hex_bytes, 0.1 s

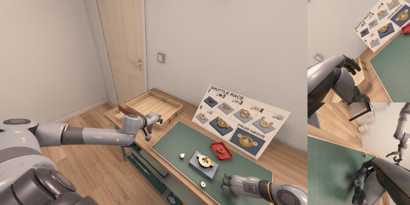R 353 618 226, 8 84 53, -99 1 15, 8, tips 17 28 108, 25 60 109, 6 44 75, -13 41 67. L 8 514 484, 13 94 32, -64 33 -70, 69, tips 16 -4 124, 27 -89 125, 6 -89 125, -13 -40 67. Camera 1440, 0 57 82, 100 0 0

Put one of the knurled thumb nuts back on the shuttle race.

800800800800800800F2C7FF80C7FA8008008008008017E28008007EC800800800800800800477800800800800800800800800800800800800
